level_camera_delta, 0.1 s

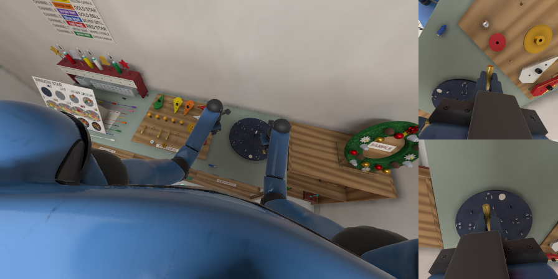R 309 761 332, 0 100 0, -100 0 -9, 12. L 25 752 434, 0 100 0, -36 0 93, 12. Base. Camera 881, 0 89 45, 100 0 0

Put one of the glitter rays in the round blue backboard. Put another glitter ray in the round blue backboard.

R498528501500502500488 L531499497500500500488 B500500500
